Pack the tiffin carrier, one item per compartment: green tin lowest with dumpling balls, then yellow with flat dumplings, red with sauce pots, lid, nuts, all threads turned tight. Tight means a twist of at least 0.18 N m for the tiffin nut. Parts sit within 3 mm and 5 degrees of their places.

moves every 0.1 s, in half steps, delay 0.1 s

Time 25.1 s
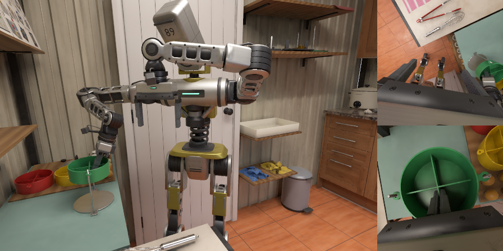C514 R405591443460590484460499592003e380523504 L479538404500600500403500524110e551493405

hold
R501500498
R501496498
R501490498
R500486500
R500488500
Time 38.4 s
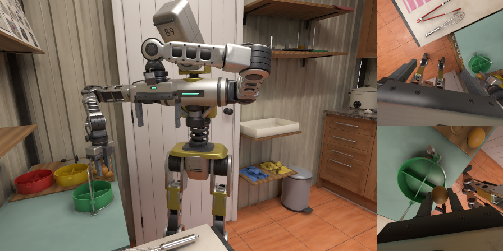C514 R411600450500600501537500593036e381521514 L479538404500600500403500524110e551493405

R506536434e496508422
R502536465e502510456
R499522488e501508485
R498508499
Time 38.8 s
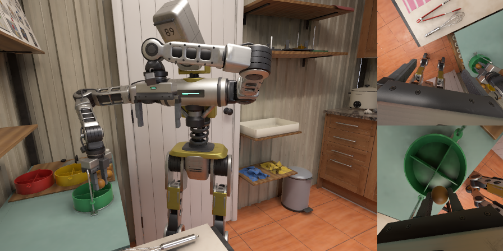C514 R412607437500600501537500593036e380525496 L479538403500600500403500524110e551493405

hold
R500500500
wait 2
R502516501
R502532501
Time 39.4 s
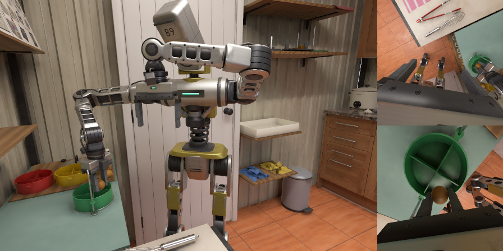C514 R412607437500600500537500593036e380525496 L479538404500600500403500524110e551493405

R499540502
R498540499
R500538500
R500534500
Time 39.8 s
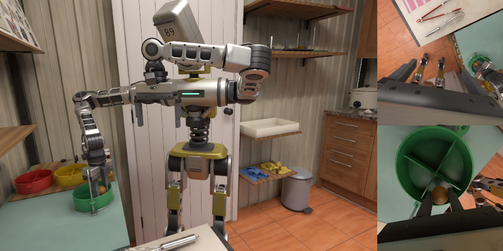C514 R412615437500600500537500593036e381527493 L479538404500600500403500524110e551493405

R500526500
R502516501
R500506500
R500502500500500500508
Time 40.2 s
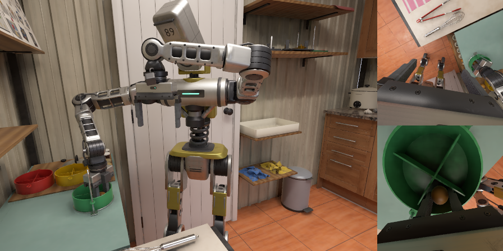C514 R412621437500600500537500593036e381530491 L479538404500600500403500524110e551493405

hold
hold
hold
R500476500
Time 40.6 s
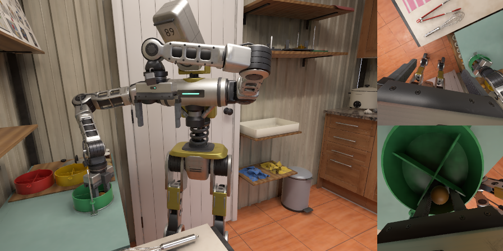C514 R412621437500600500537500593044e381530491 L479538404500600500403500524110e551493405

R500452500
R502436501
R503434508500500500507
R505444538
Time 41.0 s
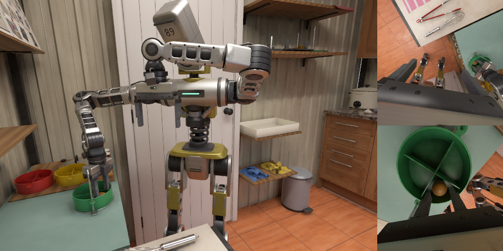C514 R413609438500600500537500593051e380526496 L479538404500600500403500524110e551493405

R509460572
R512484593
R508506600
R495518600
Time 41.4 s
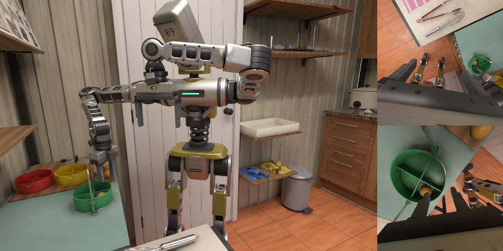C514 R414604453500600500537501593051e380523509 L479538404500600500403500524110e551493405

R481522600
R467520598e536472603
R456520594
R449518584
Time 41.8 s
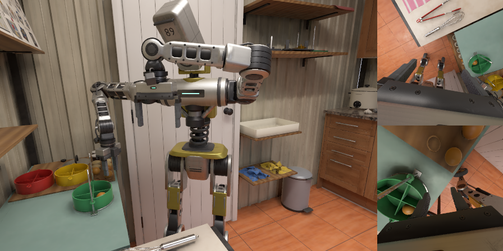C514 R409608475500600500537500593051e386517530 L479538404500600500403500524110e551493405

R448518577
R456514556
R470508539
R486504520
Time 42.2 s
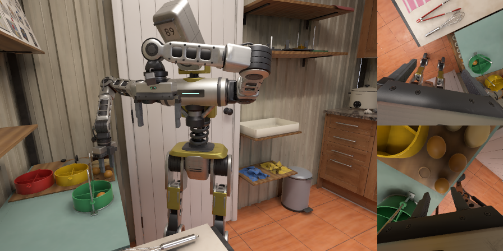C514 R399612489500600500537500593051e394511544 L479538404500600500403500524110e551493405

R494502508
hold
hold
hold
R500512500
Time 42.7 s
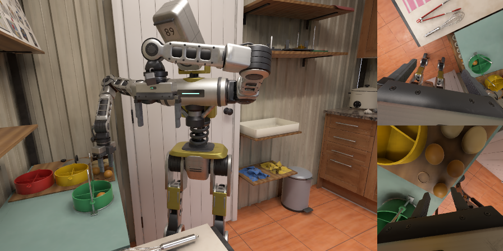C514 R397612491500600500537500593051e395510545 L479538404500600500403500524110e551493405

R500526500
R499532502
R499532502e487514485
R500528500e489518486
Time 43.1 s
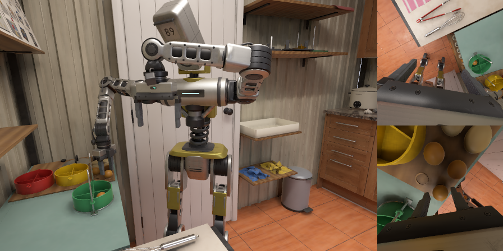C514 R397618491500600500537500593051e393512542 L479538404500600500403500524110e551493405

R498524499
R500514500
hold
hold
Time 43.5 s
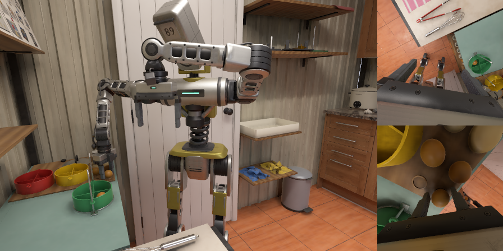C514 R397622491500600500537500593051e391514540 L479538404500600500403500524110e551493405

R500500500500500500484
R500500500
hold
hold
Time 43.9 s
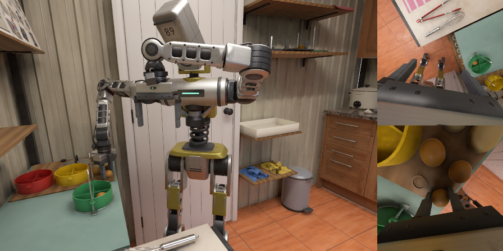C514 R397622491500600500537500593038e391514540 L479538404500600500403500524110e551493405

hold
hold
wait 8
R500474500
R500444500
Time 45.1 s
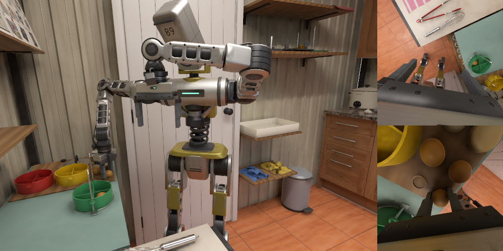C514 R397621491500600500537500593036e391514540 L479538404500600500403500524110e551493405

R500418500
R499402497
R498396490e545474545
R496396480e535486533
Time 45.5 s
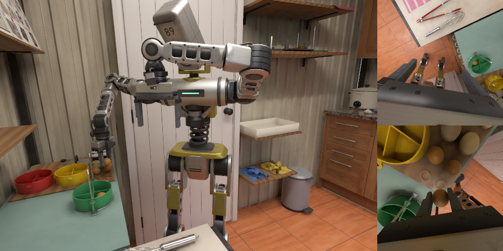C514 R397603491500600500537500593036e399507549 L479538404500600500403500524110e551493405

R495402462e511500510
R492410445
R487424427
R485436414
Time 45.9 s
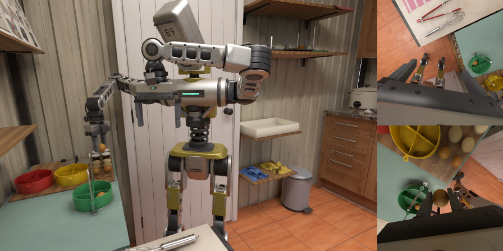C514 R396582482500600500537500593036e402506552 L479538404500600500403500524110e551493405

R483446404
R483454400
R485468396
R485486401
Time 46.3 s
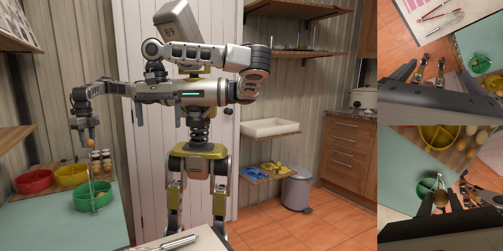C514 R393571461500600500537500593036e389512536 L479538404500600500403500524110e551493405

R486532424
R493578452
R495602478
R497608492
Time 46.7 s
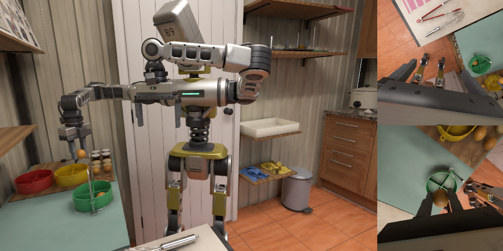C514 R391581446500600501537499593036e382518518 L479538404500600500403500524110e551493405

R500606500
R501598503
R501576503
R500552500
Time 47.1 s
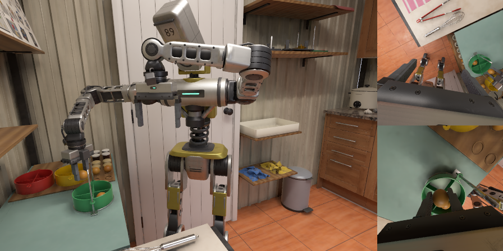C514 R390602446500600500537500593036e381522513 L479538404500600500403500524110e551493405

R500526500
hold
hold
hold
hold
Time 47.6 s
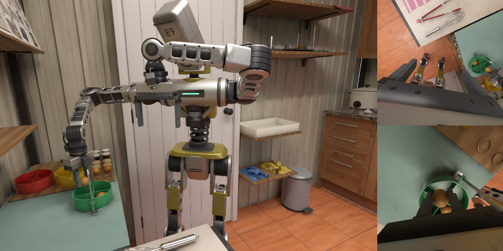C514 R391607446500600500537500593036e381524511 L479538404500600500403500524110e551493405

R500516500
R499532502
R499540502
R500540500
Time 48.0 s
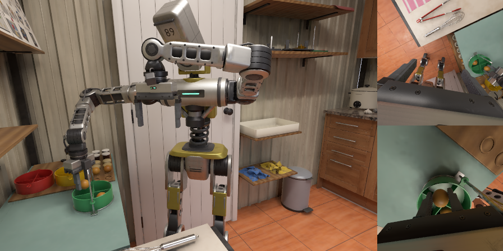C514 R390612446500600500537500593036e381525510 L479538404500600500403500524110e551493405

R500538500
R500534500
R500524500e499504488
R500516500e499500488
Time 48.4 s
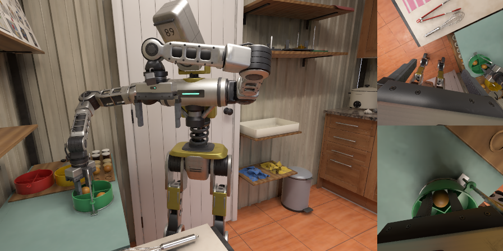C514 R390620446500600500537500593036e381528508 L479538404500600500403500524110e551493405

R501508498
R500504500500500500509
hold
hold
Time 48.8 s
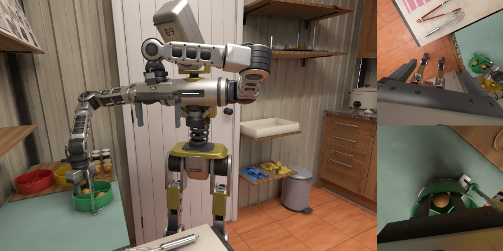C514 R390621446500600500537500593045e381528506 L479538404500600500403500524110e551493405

hold
R500474500
R500448500
R500430500
R499422502
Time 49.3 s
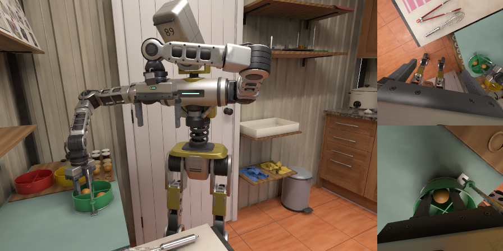C514 R390616446500600500537500593045e381526508 L479538404500600500403500524110e551493405

R493408505
R483404512500496500506
R460430531501478498500
R440466553501458498500
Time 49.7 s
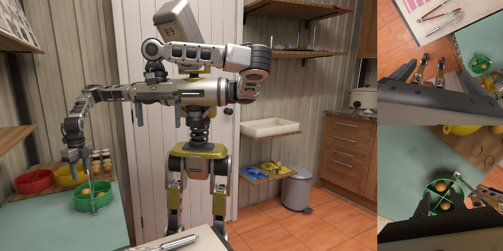C514 R388595448500600499534501594051e382518519 L479538404500600500403500524110e551493405

R444500577500448500500
R462524595500446500500
R479532601500442500500e531468563
R490532605500440500500e536468563
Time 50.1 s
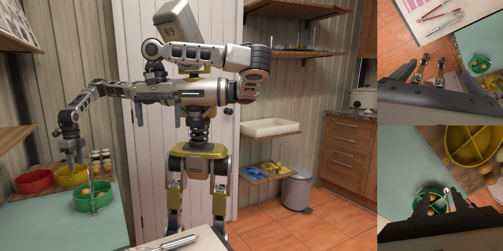C514 R378595463500600500502500600051e386512529 L479538404500600500403500524110e551493405

R501532606500440500500e539466557
R507534606502442501500e539464548
R506540599502444501500e531472536
R506544588500450500500e523480525
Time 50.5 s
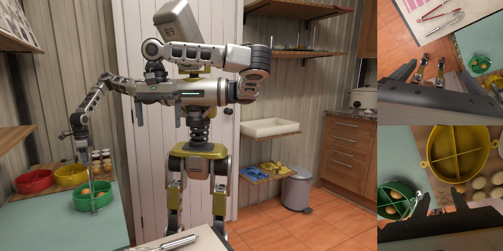C514 R377602486500600500458500591051e394505542 L479538404500600500403500524110e551493405

R504544560500470500500
R503538535
R502522514
R500508504
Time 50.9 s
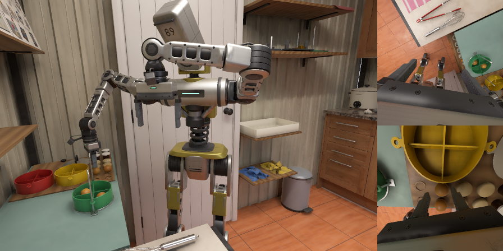C514 R378611499500600500438500579051e396503544 L479538404500600500403500524110e551493405

hold
hold
hold
R500512500
R500526500
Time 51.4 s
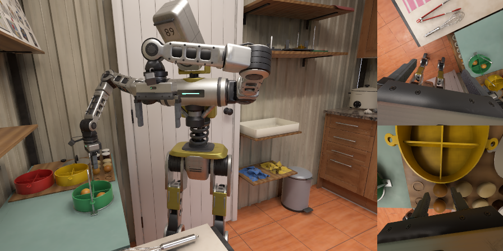C514 R378612500500600500438500579051e395503543 L479538404500600500403500524110e551493405

R500532500
R500530500
R500528500
R502526501
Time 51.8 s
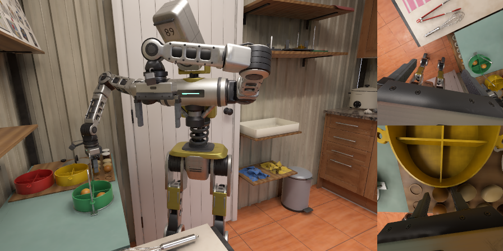C514 R378618500500600500438500579051e393506541 L479538404500600500403500524110e551493405

hold
R500504500
hold
R500500500500500500485
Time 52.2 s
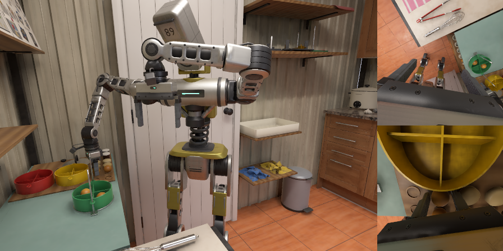C514 R378622500500600500438500579051e391507539 L479538404500600500403500524110e551493405

hold
hold
hold
hold
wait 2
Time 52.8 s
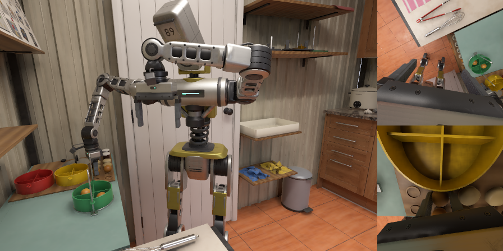C514 R378622500500600500438500579036e391507538 L479538404500600500403500524110e551493405

hold
R500500500500500500497
R500500500500500500496
R500500500500498500509
hold
R500500500500500500500
hold
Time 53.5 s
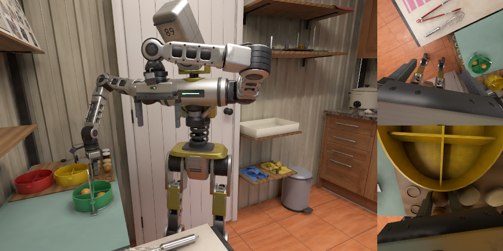C514 R378622500500600500438500578036e391507538 L479538404500600500403500524110e551493405

hold
R500476500
R499450497
R500428491
R500416478500498500500
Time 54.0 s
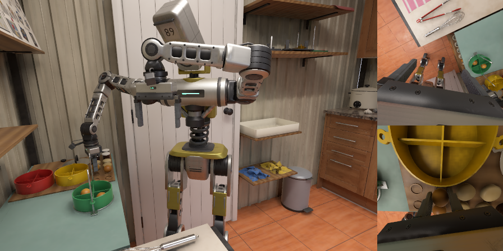C514 R378612499500600500438500579036e395503543 L479538404500600500403500524110e551493405

R496420453500492500500
R494436430500484500500e494510495
R495460411501480498500
R495480402500480500500
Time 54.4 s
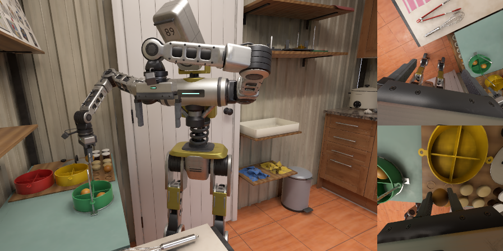C514 R377598485500600500430500572036e395503542 L479538404500600500403500524110e551493405

R500492397500480500500
R508494399500478500500
R519494400500478500500
R527494402498480499500
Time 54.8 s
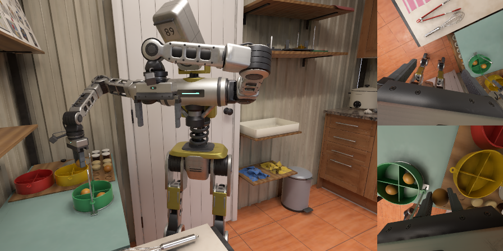C514 R378597466500600501421500561036e388509532 L479538404500600500403500524110e551493405

R536496406498480499500
R543496410499478502500
R551500411499478502500
R553508415500480500500
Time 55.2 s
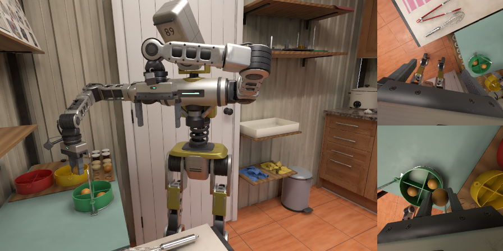C514 R387596446500600500412500548036e382519517 L479538404500600500403500524110e551493405

R547528427500482500500
R537546443500486500500
R522550469
R511542487
